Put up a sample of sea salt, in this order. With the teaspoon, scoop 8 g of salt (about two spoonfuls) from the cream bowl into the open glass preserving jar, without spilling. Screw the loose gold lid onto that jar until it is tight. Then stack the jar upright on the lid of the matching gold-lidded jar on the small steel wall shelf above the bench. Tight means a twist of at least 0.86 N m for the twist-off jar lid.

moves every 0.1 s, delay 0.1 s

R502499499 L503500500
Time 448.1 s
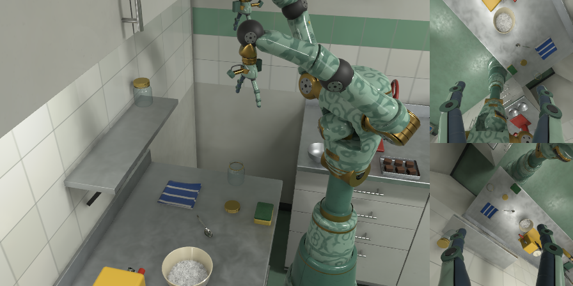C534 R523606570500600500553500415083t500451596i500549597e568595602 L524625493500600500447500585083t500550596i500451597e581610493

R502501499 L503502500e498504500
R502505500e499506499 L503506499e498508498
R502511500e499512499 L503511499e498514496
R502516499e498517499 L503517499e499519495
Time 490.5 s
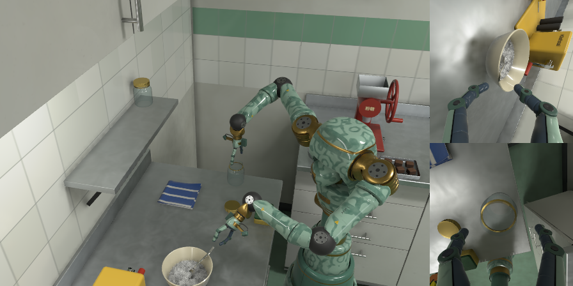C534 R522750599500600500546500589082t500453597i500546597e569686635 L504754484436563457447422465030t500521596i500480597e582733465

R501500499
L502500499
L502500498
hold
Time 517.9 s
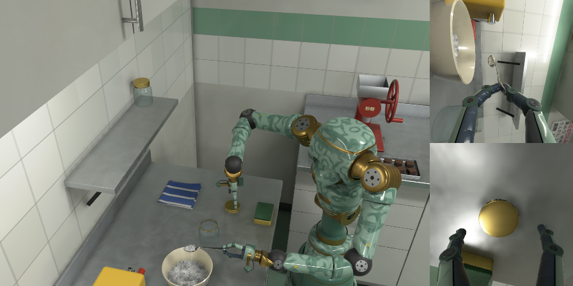C534 R517771556500600500478500598083t500451596i500549597e535712614 L509749473402483512517401498000t500504596i500495596e614756466

R501510500 L516499526500503501500
R501510499 L516499526500503501500
R501509499 L515499526500503500500
R501507500 L515499526500503500500
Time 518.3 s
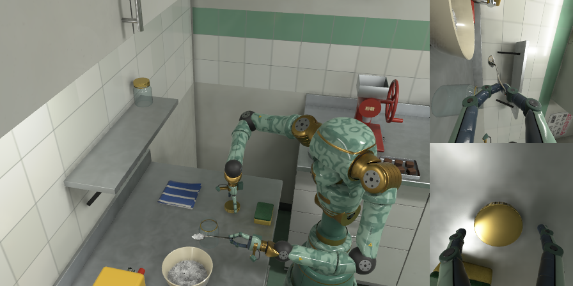C534 R517776556500600500478500598083t500451596i500549597e535714613 L515749485403483516517401497000t500504596i500495596e619759470

R501504500 L516499526500503500500
R501502500500500500500 L516499526500503500500
L515499525500503501500
L513499523500503501500
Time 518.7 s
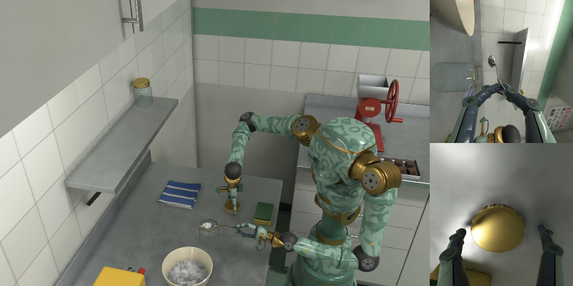C534 R517778556500600500478500598083t500451596i500549597e535715613 L521749496404483521516401496000t500504596i500495596e624762475

L512499519
L509499513500501500500
L506499508
hold
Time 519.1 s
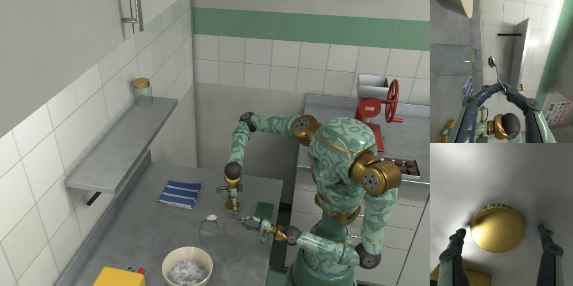C534 R517778556500600500478500598083t500451596i500549597e535715613 L524749504404483523517401496000t500504596i500495596e627764480

hold
hold
hold
hold
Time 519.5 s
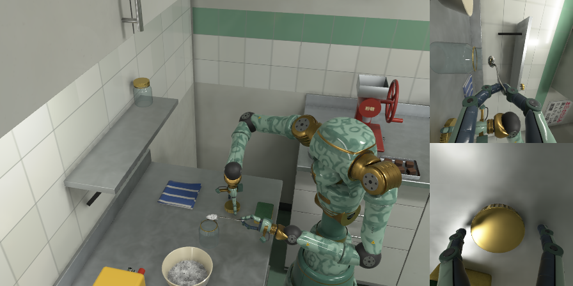C534 R517778556500600500478500598083t500451596i500549597e535715613 L525749504404483523517401496000t500504596i500495596e627764480

hold
hold
hold
L501497500500501497500
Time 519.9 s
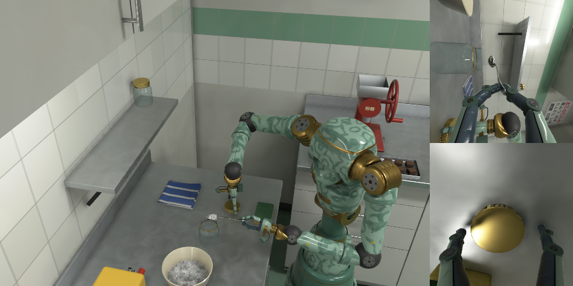C534 R517778556500600500478500598083t500451596i500549597e535715613 L525749504404483523517401496000t500504596i500495596e627764480

L501494500499501494500
L500490500497500490500e490492481
L500486500496500486500i500513494e484487473
L500484500496500484500e478482468
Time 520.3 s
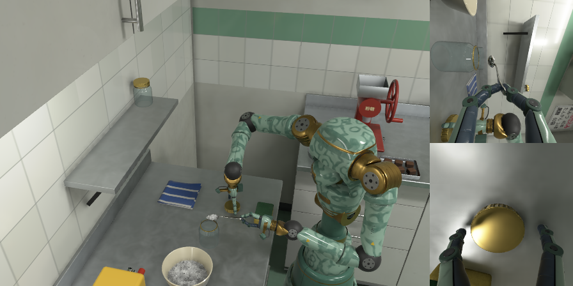C534 R517778556500600500478500598083t500451596i500549597e535715613 L524746504403495524505400499000t500504596i500495596e625762476

R502499499 L500485500495500483500e474480471
L499485500495500483500e472480477
L498485501496500483500
L497486501496500483500
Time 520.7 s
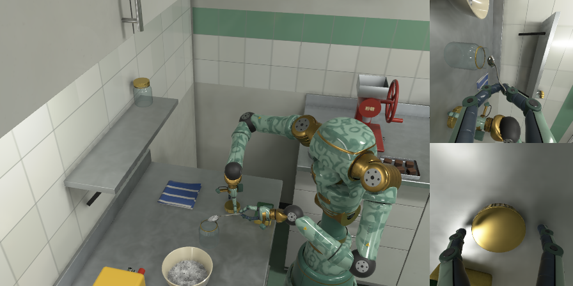C534 R517778556500600500478500598083t500451596i500549597e535715613 L523741504405521524480402505000t500504596i500495596e616755463

L496487502495500484500
R501499500 L496488502496500485500
L496489501496500485500
L495488501496500485500
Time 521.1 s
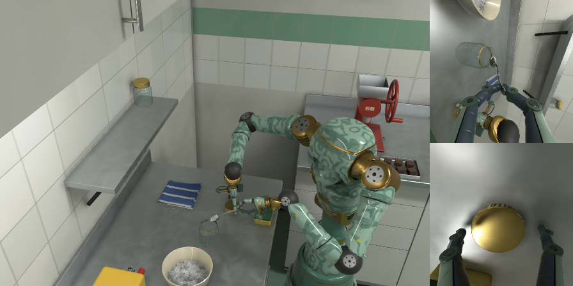C534 R517778556500600500478500598083t500451596i500549597e535715613 L521736505413544522457410510000t500504596i500495596e603747459

L494488502496500485500
L494489502496500485500
L494490502496500486500
L493492502496500486500
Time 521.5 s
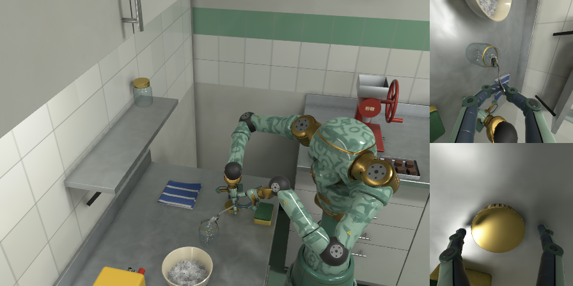C534 R517778556500600500478500598083t500451596i500549597e535715613 L518732506425564519438423515000t500504596i500495596e591737460

L492493502496500486500
L492494502496500487500
L492494502496500487500
L492494503496500486500
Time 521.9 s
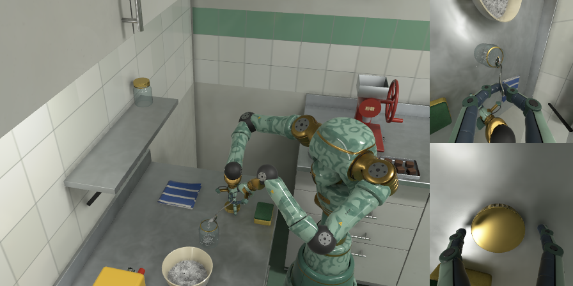C534 R517778556500600500478500598083t500451596i500549597e535715613 L514730507440579515424438519000t500504596i500495597e582729463

L491495503497500486500
L489496503497500486500e483475513
L488496503496500486500e483472516
L487497503496500486500e483471519
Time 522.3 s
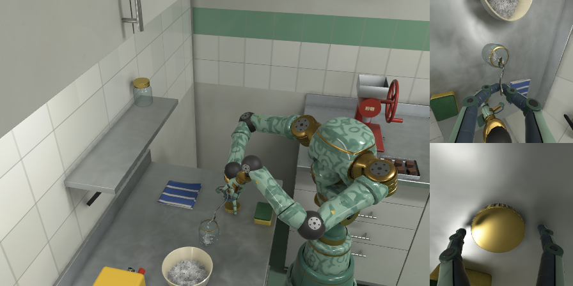C534 R517778556500600500478500598083t500451596i500549597e535715613 L510728508458590511412457521000t500503596i500495597e574719468

L487498504496500486500i500515493e485470521
L489498503496500487500e487471522
L492497502497500490500e490476521
L496498501498499494500e494484515
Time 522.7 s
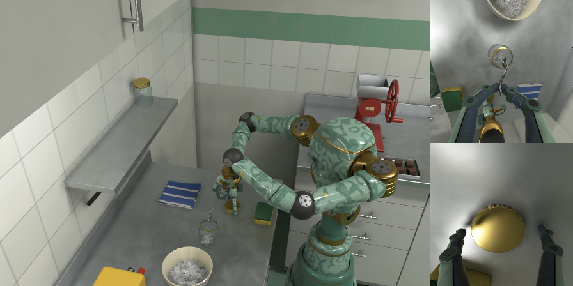C534 R517778556500600500478500598083t500451596i500549597e535715613 L504728509478597506405477523000t500503596i500494597e567707477

L499498500
hold
hold
Lt500490494i500516491
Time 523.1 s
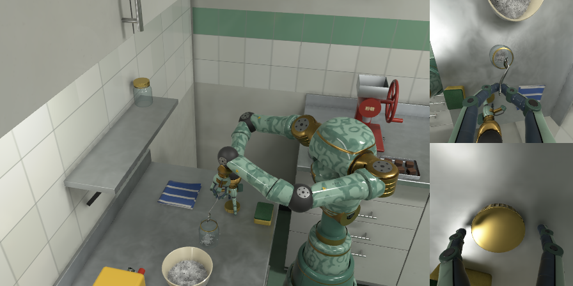C534 R517778556500600500478500598083t500451596i500549597e535715613 L503728510481598505404481523000t500503595i500494597e566703480

hold
hold
L506494499501500502500
L509489497501501504500
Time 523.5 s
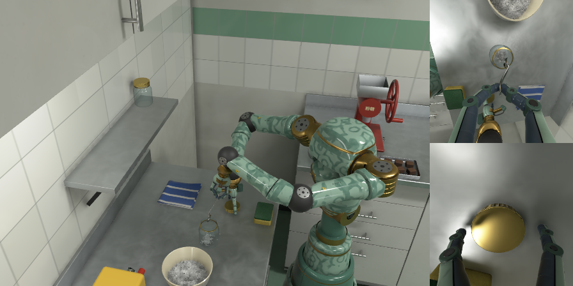C534 R517778556500600500478500598083t500451596i500549597e535715613 L503727510481598505405480522000t500503596i500495597e566703480

L512484493502501507500
L514483488502499509500
L510493475502498510500
L503505463502497509500
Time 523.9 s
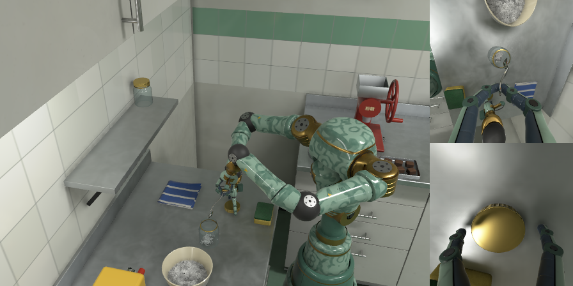C534 R517778556500600500478500598083t500451596i500549597e535715613 L507721506470595507407469522000t500503596i500495597e569704472

L499512456502496509500
L498515454502495509500
L498516454502495509500
L497516454501495509500
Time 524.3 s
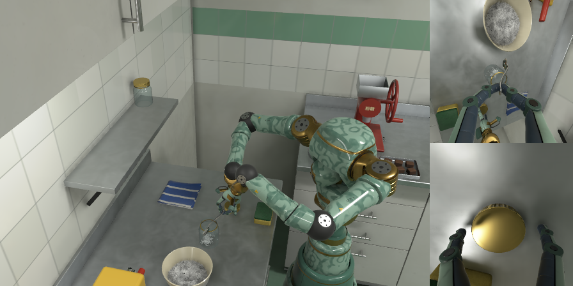C534 R517778556500600500478500598083t500451596i500549597e535715613 L507727487457590507411457515000t500503596i500495597e577710459

L497516456501495508500
L497518461502496507500
L497522474501497506500
L497526488
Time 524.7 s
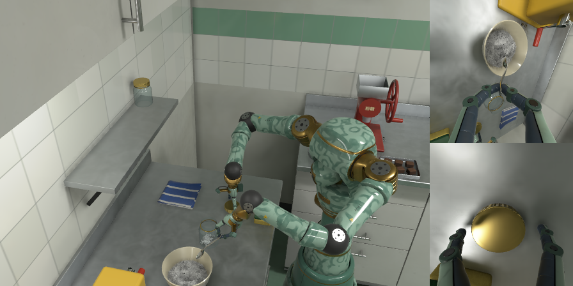C534 R517778556500600500478500598083t500451596i500549597e535715613 L505735469447585506416447508000t500503596i500495597e586716452

L497527497500500502500
L498524500
L500518500
L501513500
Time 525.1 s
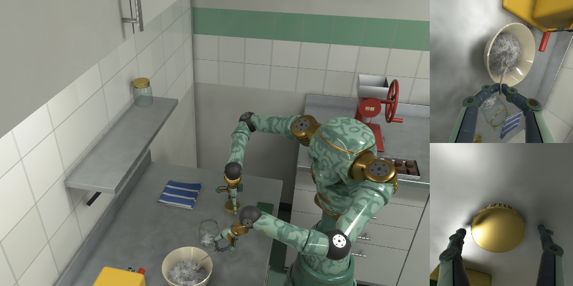C534 R517778556500600500478500598083t500451596i500549597e535715613 L503746468445583505417445508000t500503596i500495597e588722452

L502510500
L502509500
L502509500
L501509500500500501500
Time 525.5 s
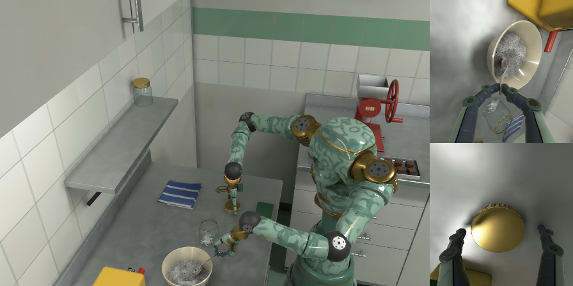C534 R517778556500600500478500598083t500451596i500549597e535715613 L503751468445583505417445508000t500503596i500495597e589724453

L500507500500500502500
L499505500501500503500
L498504500501500503500
L497503500500500503500t500491495i500516491
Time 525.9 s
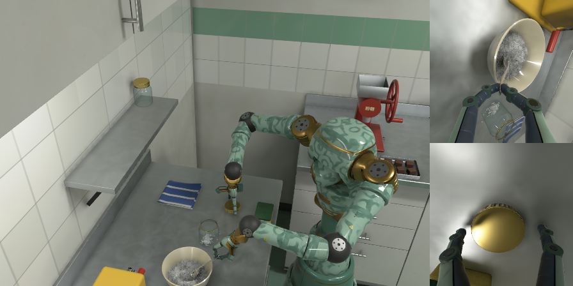C534 R517778556500600500478500598083t500451596i500549597e535715613 L502754468442582506419442508000t500503596i500495597e589726453

L497503501500500503500
L497504500500500504500
L497504500501500504500
L498504500501500503500
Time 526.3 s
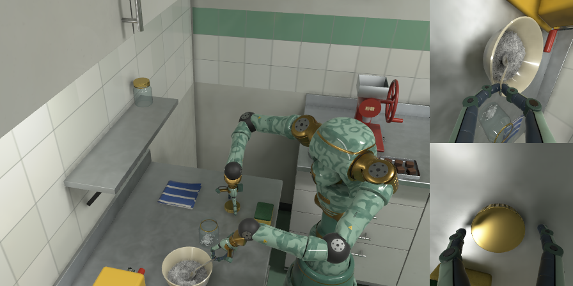C534 R517778556500600500478500598083t500451596i500549597e535715613 L500756468438579506422438508000t500504596i500495597e589727454

L498503500500500503500
L497502500500500504500
L497502500
L496503501501500503500
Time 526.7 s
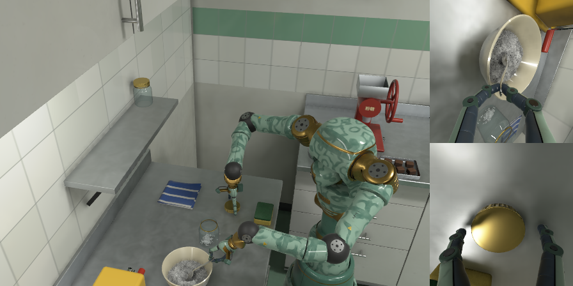C534 R517778556500600500478500598083t500451596i500549597e535715613 L498757468435576506425435507000t500504596i500495597e589729455

L496503501501500503500
L497502501500500503500
L497502500500500503500e497497501
L497502500500500503500e497495500
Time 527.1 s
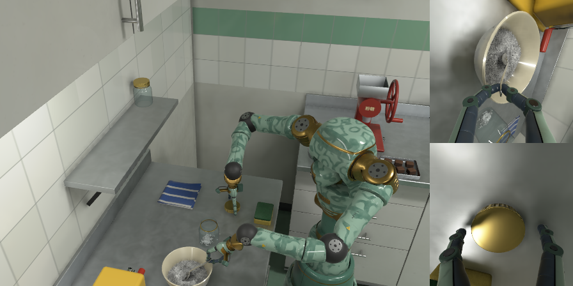C534 R517778556500600500478500598083t500451596i500549597e535715613 L496759468432573507427432507000t500504596i500495597e588730456

L497502500500500503500e497496500
L498501500501500503500e497497500
L500500500e499497499
L502500500500500502500e501497498
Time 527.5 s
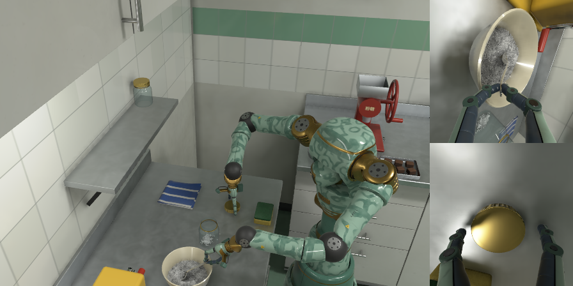C534 R517778556500600500478500598083t500451596i500549597e535715613 L494760468429570507430429507000t500504596i500495597e588728456

L502500500500500504500e502499498
L503500500501500506500e504501497
L503500500501500507500
L504499500501500507500e505502496
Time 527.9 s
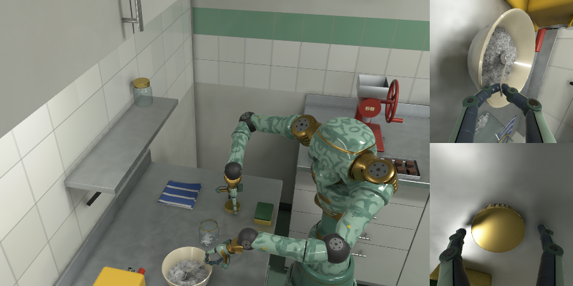C534 R517778556500600500478500598083t500451596i500549597e535715613 L495760468425566507435424506000t500504596i500495597e589728454

L504498500501500507500e505501495
L504498499501500507500e506501495
L505498500501500508500e506503496
L505498500501500508500e507503497
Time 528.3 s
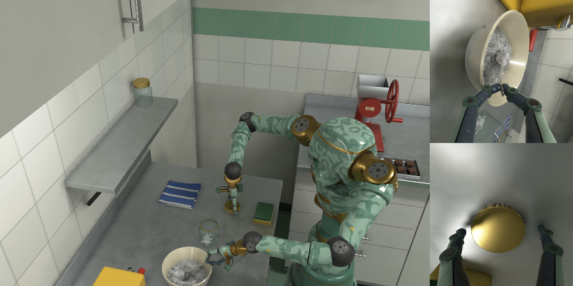C534 R517778556500600500478500598083t500451596i500549597e535715613 L496760468418557508443418505000t500504596i500495596e592729452

L505498500501500508500
L506497500501500508500
L506497499501500508500
L506497499501500509500
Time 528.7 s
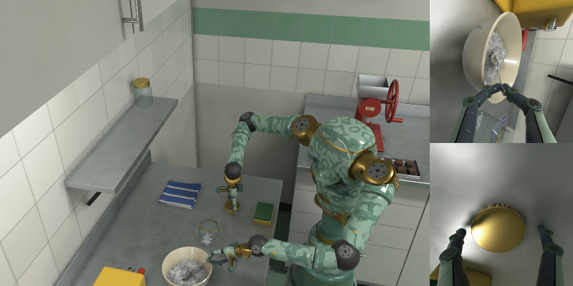C534 R517778556500600500478500598083t500451596i500549597e535715613 L497759468412547508453412504000t500504596i500496596e596731451

L507496499501500510500
L508494499501500511500
L509493499501500512500
L509493500502500512500
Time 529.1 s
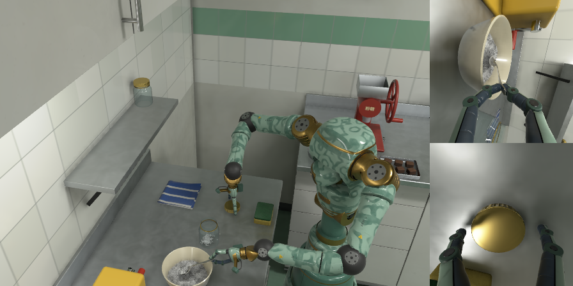C534 R517778556500600500478500598083t500451596i500549597e535715613 L500757468406533509467406503000t500505596i500496596e601737451

L508494499502500512500
L507494499501500512500
L507494500501500513500
L506493500502500513500
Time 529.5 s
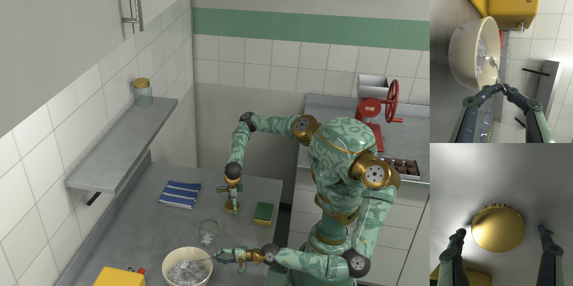C534 R517778556500600500478500598083t500451596i500549597e535715613 L502754468402516509484401502000t500505596i500496596e607744454

L506493499502500513500
L505494499501500513500
L505494499501500513500
L505494500502500513500
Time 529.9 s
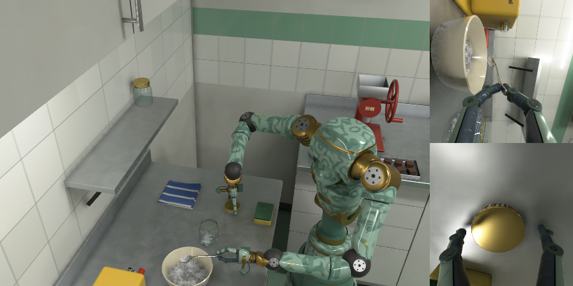C534 R517778556500600500478500598083t500451596i500549597e535715613 L504751468400497509503400500000t500505596i500496596e610750460

L504495500501500511500t500488494i500514493
L503496499501500507500
L503497499500500504500
hold
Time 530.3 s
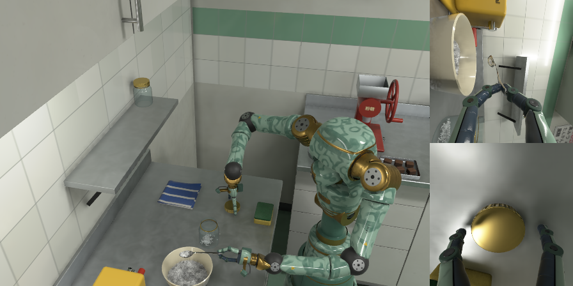C534 R517778556500600500478500598083t500451596i500549597e535715613 L505749467402484509516401499000t500505596i500496596e611754465

hold
hold
hold
hold
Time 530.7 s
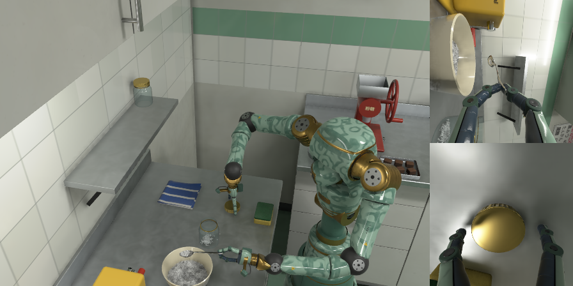C534 R517778556500600500478500598083t500451596i500549597e535715613 L505749467402483509517401499000t500505596i500496596e611754465

hold
hold
L503499503
L504499506
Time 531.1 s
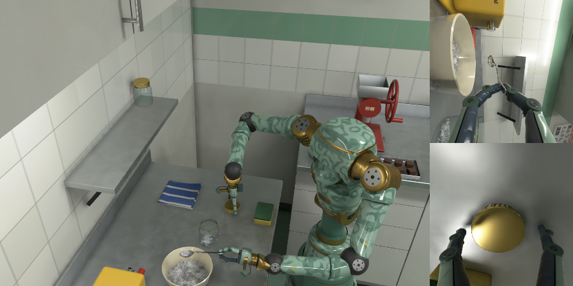C534 R517778556500600500478500598083t500451596i500549597e535715613 L505749468402483509517401499000t500505596i500496596e611754465

L508499512501501500500
L511499516501502500500
L513500520500503500500
L514500522500503500500
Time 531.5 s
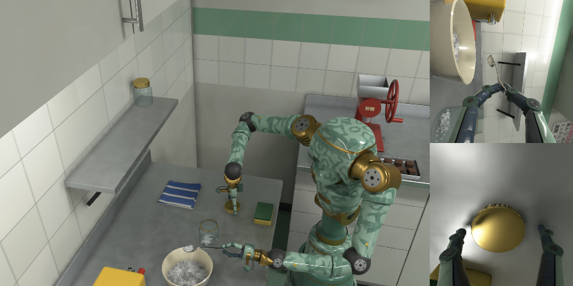C534 R517778556500600500478500598083t500451596i500549597e535715613 L508749473402483511517401498000t500505596i500496596e613756467

L514500523500503500500
L514499524500503501500
L514500524500503501500
L514500523500503500500
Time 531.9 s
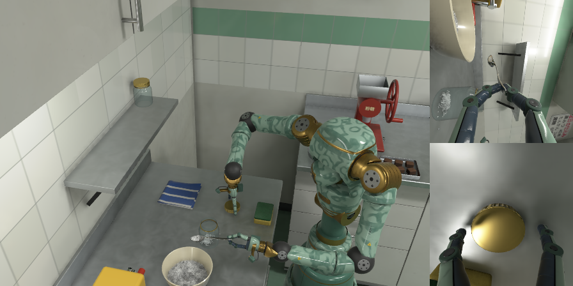C534 R517778556500600500478500598083t500451596i500549597e535715613 L514750484403483515517401498000t500505596i500496596e618759471

L514499523501503500500
L514500523501503500500
L514500523500503500500
L514500523
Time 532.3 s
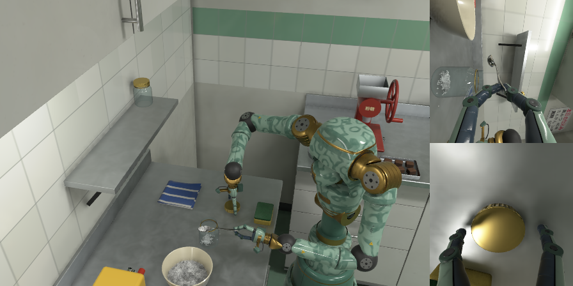C534 R517778556500600500478500598083t500451596i500549597e535715613 L519750494403483519516401496000t500505596i500496596e622762475

L513499521500502500500
L512499519500503500500
L509498513500502499500
L505497508499501497500
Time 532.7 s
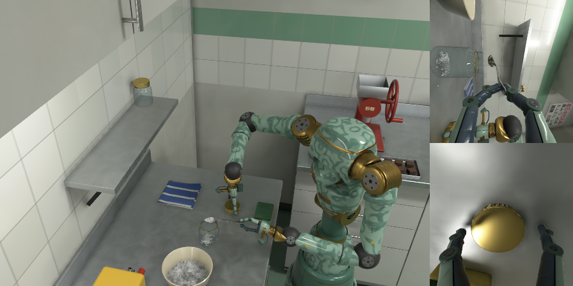C534 R517778556500600500478500598083t500451596i500549597e535715613 L523750503404484523516401496000t500505596i500496596e626764479

L502494504498501494500e495496487
L501491501498500491500e490492479
L500488500497500488500e486488475
L500486500496500486500e482485474
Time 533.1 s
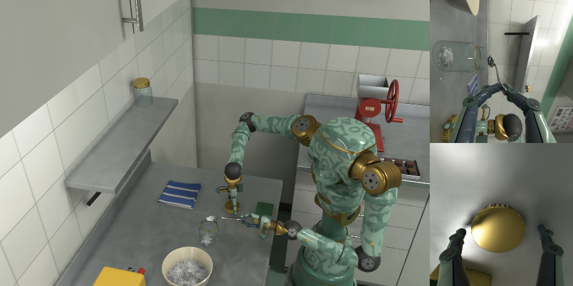C534 R517778556500600500478500598083t500451596i500549597e535715613 L524748505403495523505400498000t500504596i500496596e625762475

L500486500496500485500t500488493i500513494e479484476
L499486500496500485500e476483479
L499486500496500485500
L498486501496500486500
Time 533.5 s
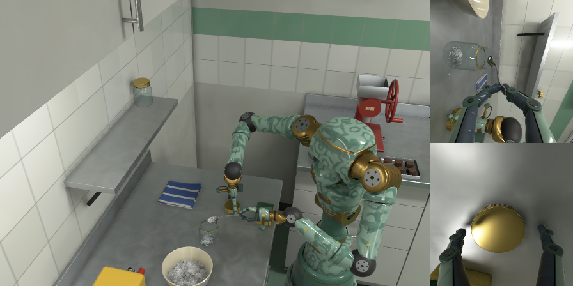C534 R517778556500600500478500598083t500451596i500549597e535715613 L523742505404518523482402504000t500504596i500495596e616756465

L497487501496500486500
L497488501496500486500
L496489501496500486500
L496489501497500486500
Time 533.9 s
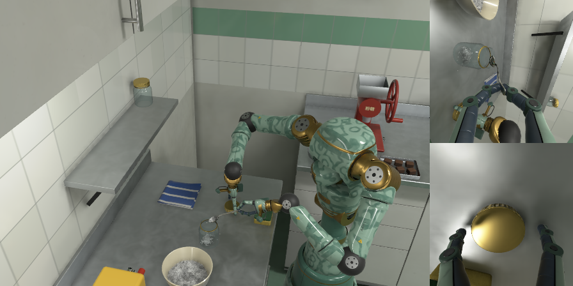C534 R517778556500600500478500598083t500451596i500549597e535715613 L521738505411539522462408509000t500504596i500495597e605748460

L496488501497500486500
L495488502496500487500
L495490502496500487500
L495490501496500486500
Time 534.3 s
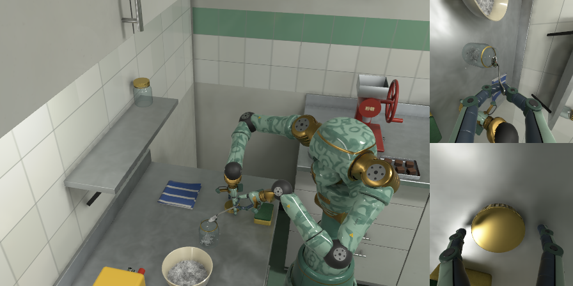C534 R517778556500600500478500598083t500451596i500549597e535715613 L519734506421558519444418513000t500504596i500495597e594740459

L494491501496500486500
L493492502496500486500
L493493502497500487500
L492494502497500487500
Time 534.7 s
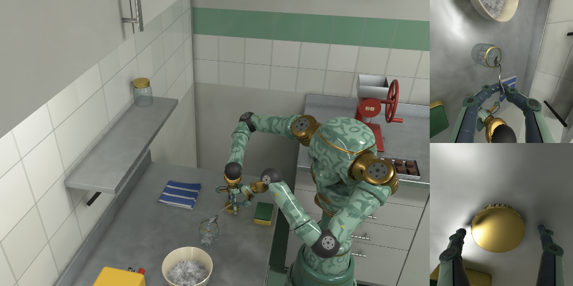C534 R517778556500600500478500598083t500451596i500549597e535715613 L515731507435574516428433517000t500504596i500495597e584731462

L492494502496500486500i500515492
L492494503496500486500
L491495503496500486500
L489497503496500486500e483474515
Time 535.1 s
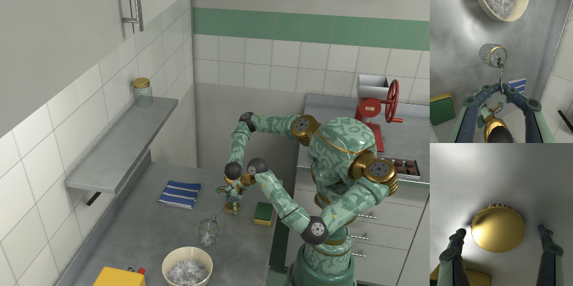C534 R517778556500600500478500598083t500451596i500549597e535715613 L512729508452587512416450520000t500504596i500495597e576723467

L488497503496500486500e484470515
L489497503496499486500e485468517
L491498503496500487500e487471519
L492498502497500490500e490476518
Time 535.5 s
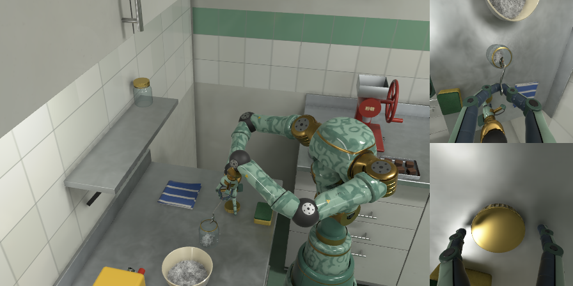C534 R517778556500600500478500598083t500451596i500549597e535715613 L506728509471596507407471522000t500504596i500495597e569711473

L495498501498500494500e494485514
L499498500499500497500
L501499500
hold
